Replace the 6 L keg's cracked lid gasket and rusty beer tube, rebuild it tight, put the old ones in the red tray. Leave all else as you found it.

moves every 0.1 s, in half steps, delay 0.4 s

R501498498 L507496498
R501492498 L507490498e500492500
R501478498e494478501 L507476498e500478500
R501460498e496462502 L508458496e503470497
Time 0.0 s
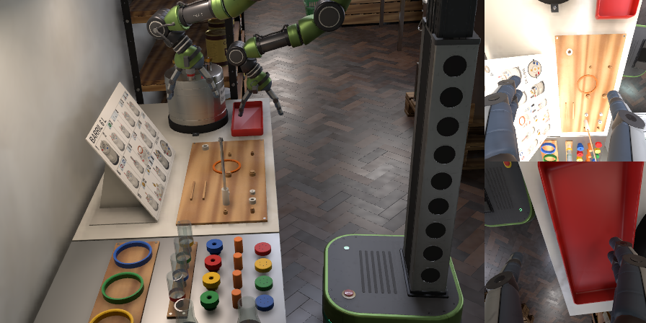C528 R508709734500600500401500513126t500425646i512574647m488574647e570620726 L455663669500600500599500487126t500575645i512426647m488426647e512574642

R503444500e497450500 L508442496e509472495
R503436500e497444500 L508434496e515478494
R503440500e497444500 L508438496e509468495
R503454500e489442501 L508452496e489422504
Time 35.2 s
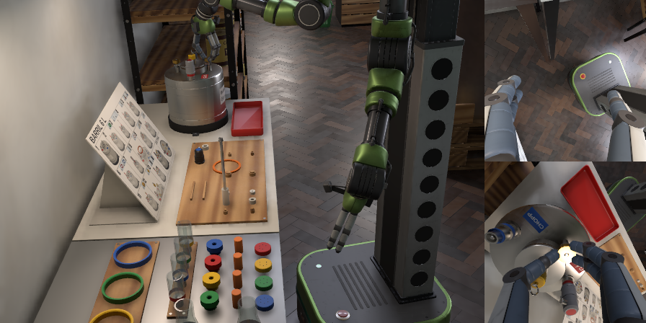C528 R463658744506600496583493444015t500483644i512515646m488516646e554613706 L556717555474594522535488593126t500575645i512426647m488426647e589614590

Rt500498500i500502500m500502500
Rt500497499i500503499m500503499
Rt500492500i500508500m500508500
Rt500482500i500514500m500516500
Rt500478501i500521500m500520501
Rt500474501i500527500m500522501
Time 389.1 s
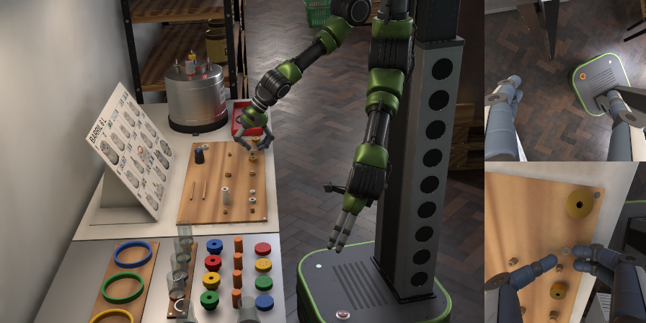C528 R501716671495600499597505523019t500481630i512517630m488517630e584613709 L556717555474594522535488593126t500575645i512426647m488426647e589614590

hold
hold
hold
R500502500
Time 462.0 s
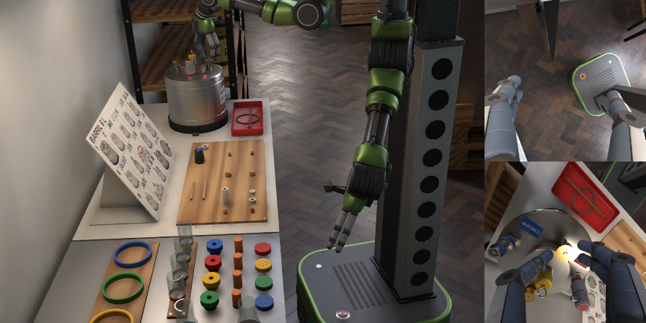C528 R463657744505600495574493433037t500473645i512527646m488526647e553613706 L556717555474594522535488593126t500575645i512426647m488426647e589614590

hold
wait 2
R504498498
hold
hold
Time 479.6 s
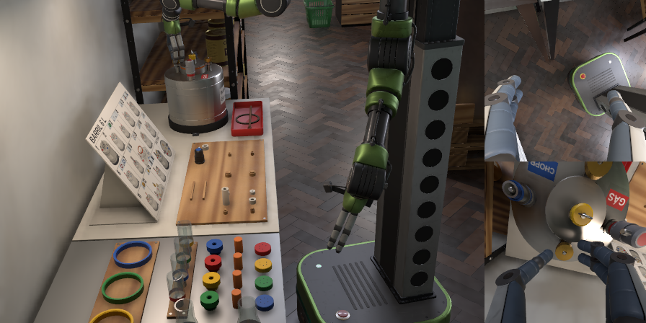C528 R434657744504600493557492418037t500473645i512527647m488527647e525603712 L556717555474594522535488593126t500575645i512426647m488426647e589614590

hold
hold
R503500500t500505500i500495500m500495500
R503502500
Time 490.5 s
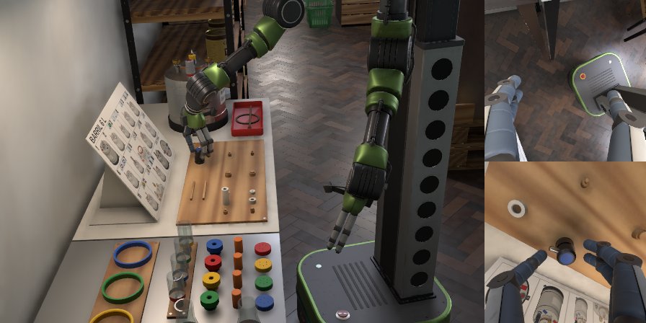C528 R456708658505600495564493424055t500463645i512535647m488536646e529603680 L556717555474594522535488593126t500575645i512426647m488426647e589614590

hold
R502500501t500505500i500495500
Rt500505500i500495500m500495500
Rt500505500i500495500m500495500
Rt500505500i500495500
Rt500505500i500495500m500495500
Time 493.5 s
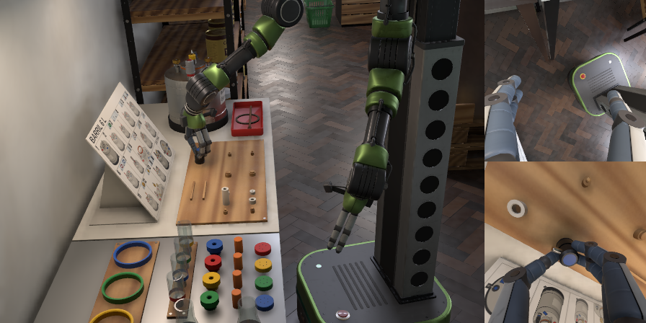C528 R456709658505600495564493424016t500485643i512518646m488519646e528603680 L556717555474594522535488593126t500575645i512426647m488426647e589614590

hold
hold
R502498501
R503492500
R503480500
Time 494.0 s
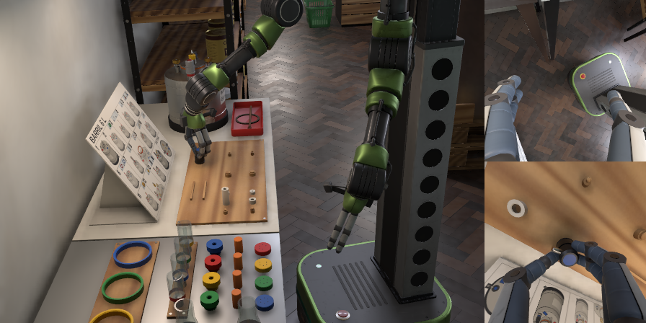C528 R456709658505600495564493424016t500485643i512518646m488519646e527602679 L556717555474594522535488593126t500575645i512426647m488426647e589614590

R502462501
R502438504
R505416507
R509394518499502502500
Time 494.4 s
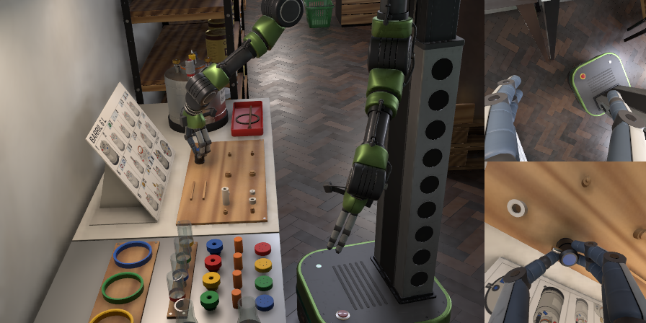C528 R456708657505600495564493424016t500485643i512518646m488519646e529603680 L556717555474594522535488593126t500575645i512426647m488426647e589615590

R513380531
R518376551500504500500
R523380567
R527388581501504498500
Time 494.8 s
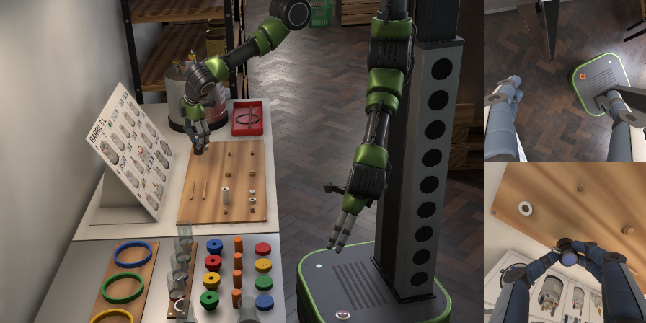C528 R456696658504600495564493424016t500485643i512518646m488519646e537608684 L556717555474594522535488593126t500575645i512426647m488426647e589614590

R531394589
R531398595500504500500
R531402598500504500500
R530404602500504500500
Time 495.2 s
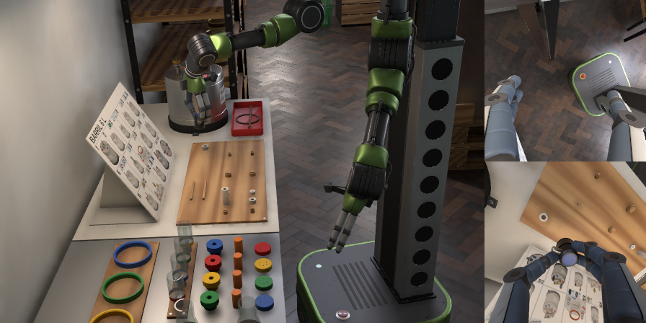C528 R459677667504600494563493423016t500485643i512518646m488519646e547612691 L556717555474594522535488593126t500575645i512426647m488426647e589614590

R529406604501504498500t500532481i500467482m500468483
R524410607501504498500
R517416612501504498500
R509424618500506500500
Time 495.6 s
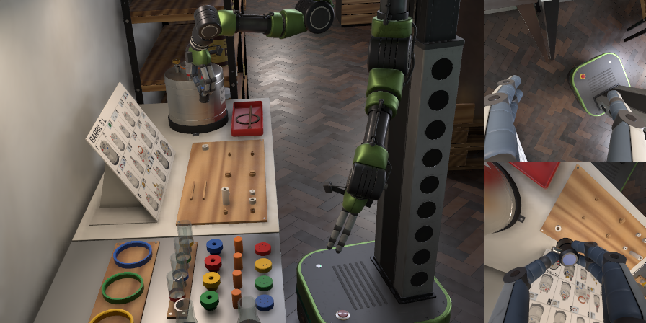C528 R463661683503600494561493421016t500485643i512518646m488519646e555613696 L556717555474594522535488593126t500575645i512426647m488426647e589614590

R501430622
R493440626502506501500
R485448630
R478458632503504500500
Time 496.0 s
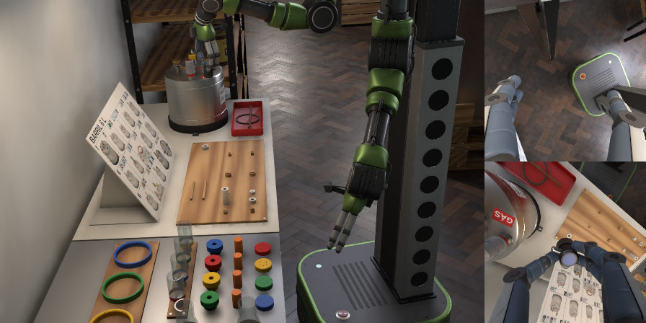C528 R466647701504600494559493420016t500485643i512517646m488519646e557614699 L556717555474594522535488593126t500575645i512426647m488426647e589614590

R470466633501504498500
R462476632501506498500
R457482632
R454488633502504501500
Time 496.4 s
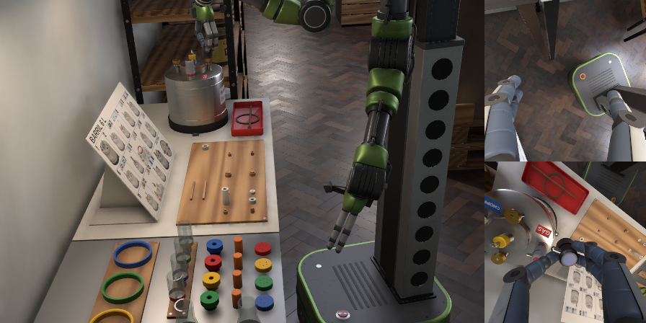C528 R465638719503600494557493418016t500485643i512517646m488519646e554613701 L556717555474594522535488593126t500575645i512426647m488426647e589614590

R452492631502504501500
R453508627502506501500
R458528618
R469554588502504501500t500532483
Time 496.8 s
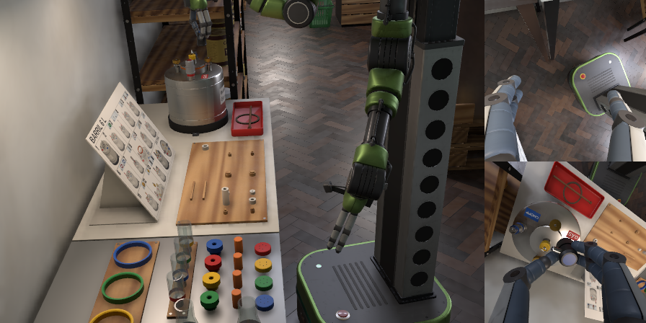C528 R458635740504600494555492417016t500485643i512517646m488519646e544611707 L556717555474594522535488593126t500575645i512426647m488426647e589614590

R482568557
R491564526502502501500
R499550507
R501530498
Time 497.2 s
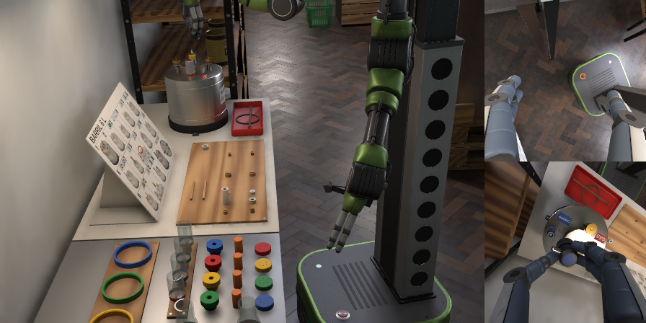C528 R450638762504600493553492415016t500485644i512517646m488519646e532606717 L556717555474594522535488593126t500575645i512426647m488426647e589614590

hold
hold
hold
R503498500
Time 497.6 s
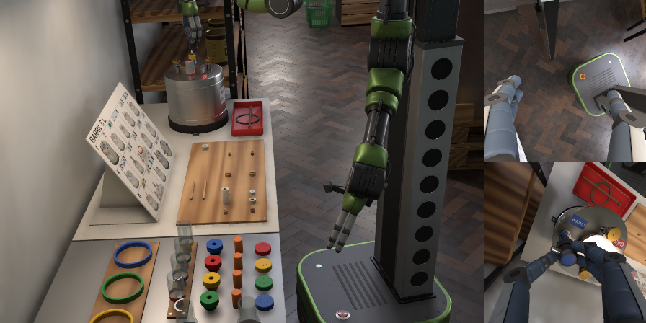C528 R448647766504600494552493415017t500484644i512517646m488518646e532606718 L556717555474594522535488593126t500575645i512426647m488426647e589614590

hold
hold
hold
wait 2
R503496497
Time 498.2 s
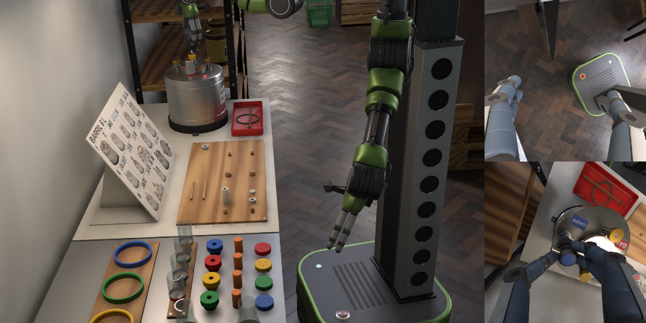C528 R448648766504600494552493415017t500484644i512517646m488518646e533606717 L556717555474594522535488593126t500575645i512426647m488426647e589614590

hold
hold
R503498500
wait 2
R502500501
R503504503
R503508503
R503512503
R503512500
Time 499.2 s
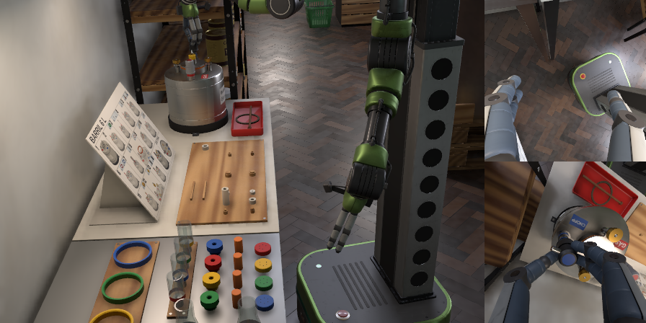C528 R449648765504600494552493415017t500484644i512517646m488518646e533606717 L556717555474594522535488593126t500575645i512426647m488426647e589614590

R503512500
R503512500
R503514500
R503514500
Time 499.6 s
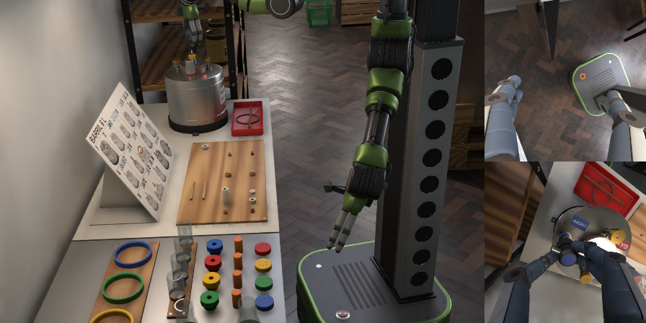C528 R449650766504600494552493415017t500484644i512517646m488518646e533606717 L556717555474594522535488593126t500575645i512426647m488426647e589614590

R503514500
R503514500i500467481m500468483
R501510498
R501506498
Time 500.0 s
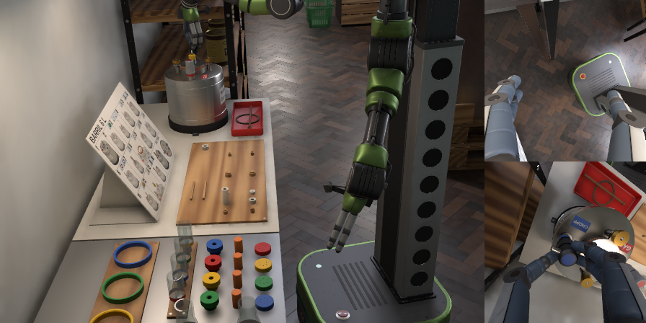C528 R449652766504600494552493415017t500484644i512517646m488518646e533606717 L556717555474594522535488593126t500575645i512426647m488426647e589614590

hold
hold
hold
R503504500
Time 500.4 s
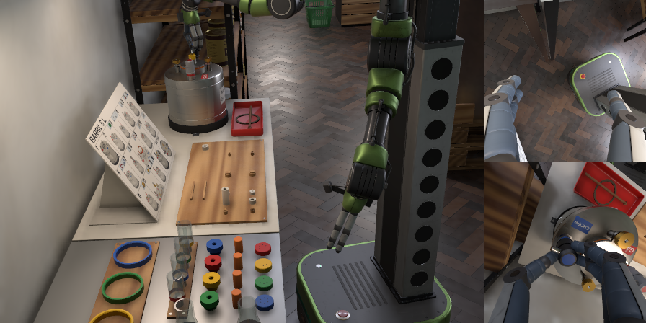C528 R449654766504600494552493415017t500484644i512517646m488518646e533606717 L556717555474594522535488593126t500575645i512426647m488426647e589614590

R503508500
R503512500
R503514500
R503518500
R503522500
R503526500
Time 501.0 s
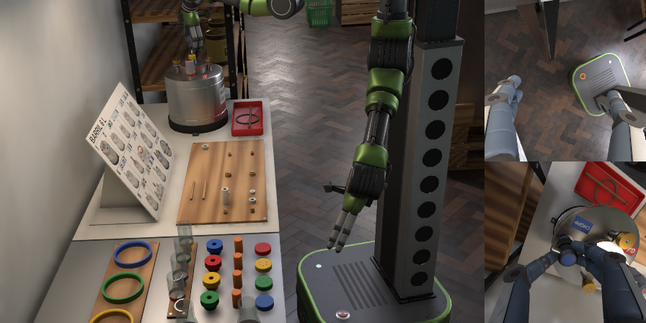C528 R449655766504600494552493415017t500484644i512517646m488518646e533606717 L556717555474594522535488593126t500575645i512426647m488426647e589614590

R503528500t500536477i500470485m500471486
hold
hold
hold
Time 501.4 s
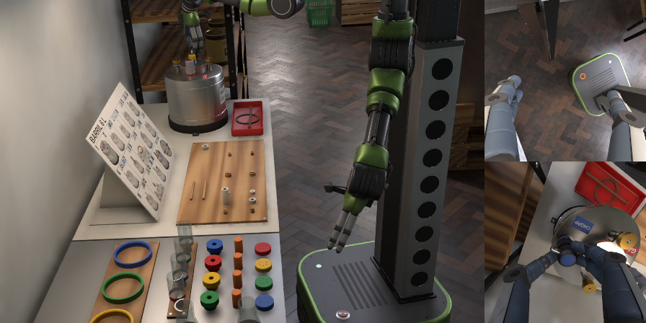C528 R449655766503600494552493415017t500484644i512517646m488518645e533606717 L556717555474594523536488593126t500575645i512426647m488426647e589614590

hold
R504520498
R504514498
R504508498
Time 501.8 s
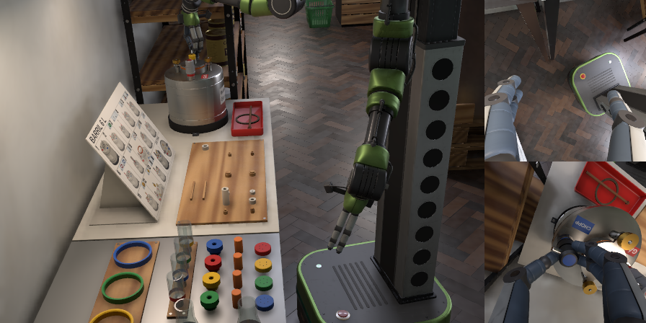C528 R449656766503600494552493415016t500485643i512518646m488519645e533606717 L556717555474594523536488593126t500575645i512426647m488426647e589614590

R504502498
R504496498
R504492498
R504490498
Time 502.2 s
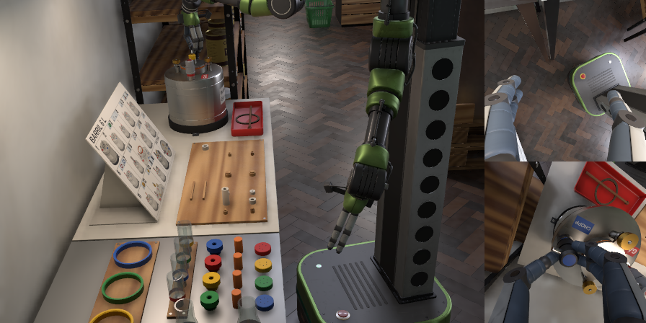C528 R449656766503600494552493415016t500485643i512518646m488519645e533606717 L556717555474594522535488593126t500575645i512426647m488426647e589615590

hold
hold
hold
hold
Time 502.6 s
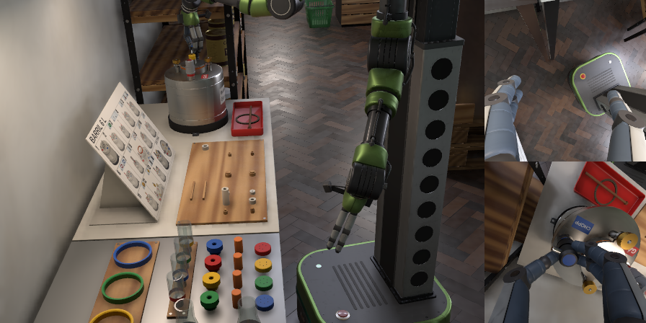C528 R449656766504600494552493415016t500485643i512518646m488519646e533606717 L556717556474594522535488593126t500575645i512426647m488426647e589615590

R504494498
R504498498
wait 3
Rt500519491i500483494m500484495
Rt500499500i500499500m500499500
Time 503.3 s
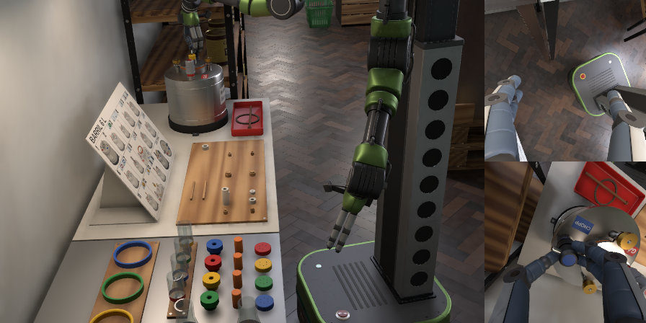C528 R449655766504600494552493415016t500485643i512518646m488519646e534606717 L556717556474594522535488593126t500575645i512426647m488426647e589614590

Rt500499500i500501500m500501500
Rt500498500i500503500m500503500
R503498500t500498500i500504500m500504500
Rt500492500i500509500m500509500
Rt500480500i500517500m500516500
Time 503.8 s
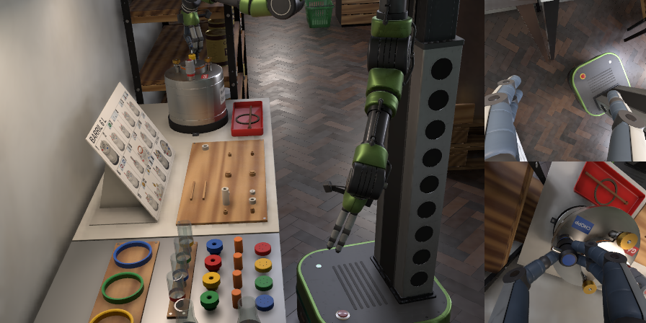C528 R449655766504600494552493415019t500482644i512518646m488519646e534606717 L556717556474594522535488593126t500575645i512426647m488426647e589614590

Rt500481501
Rt500488501i500511500m500509500
hold
Ri500502500
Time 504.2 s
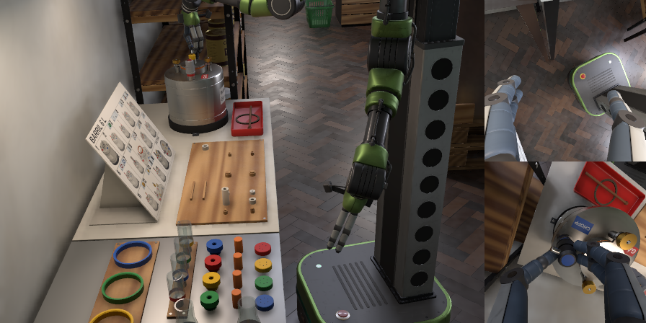C528 R449655766504600494552493415031t500477644i512524646m488526646e534606717 L556717555474594522535488593126t500575645i512426647m488426647e589614590

R503488500t500492500i500509500m500509500
R503470500t500490500i500510500m500511500
R504444498i500509500
R507420498m500505500
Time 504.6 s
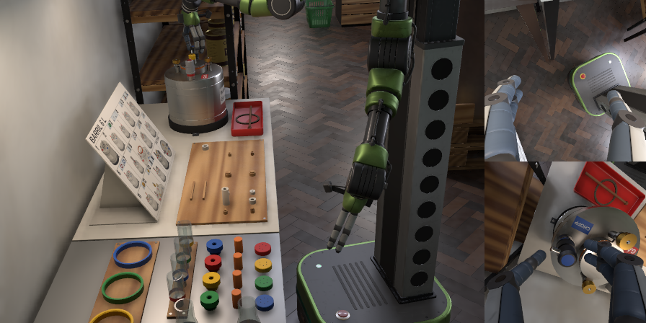C528 R449655766504600494552493415058t500461645i512537646m488537646e534606717 L556717555474594522535488593126t500575645i512426647m488426647e589614590

R525406492503500503500
R549402481505500504500
R576410469509500505500
R598424461511500506500
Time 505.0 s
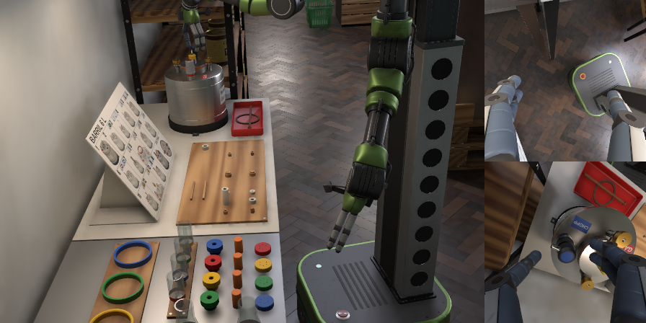C528 R449650766503600494552493415077t500452645i512546647m488547646e533606717 L556717555474594522535488593126t500575645i512426647m488426647e589614590

R609438457511500506500
R612448457511500506500
R601454461511500506500
R583462467509500505500
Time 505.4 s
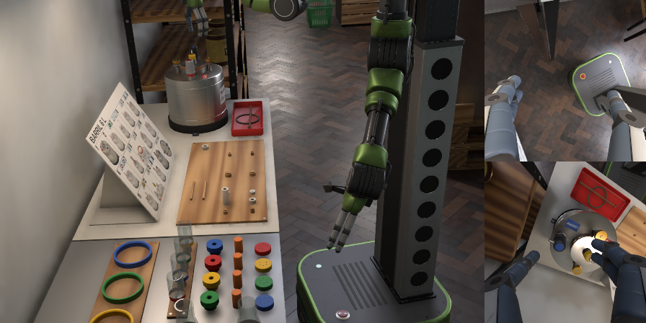C528 R455637764501600497552496415078t500452645i512547646m488547646e537608715 L556717556474594522535488593126t500575645i512426647m488426647e589614590

R559474478
R533486488
hold
R506500499500502500500
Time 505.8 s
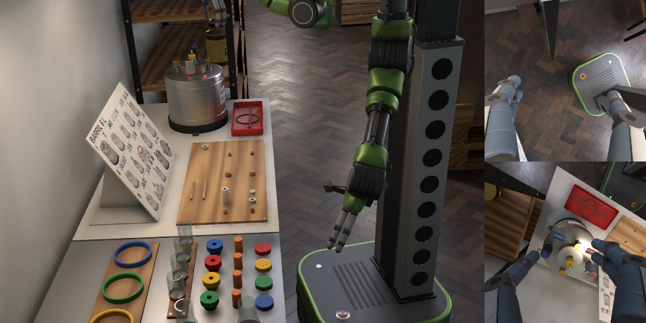C528 R473626756497600504552505415079t500452645i512547646m488547646e555613707 L556717555474594522535488593126t500575645i512426647m488426647e589614590

hold
hold
hold
hold
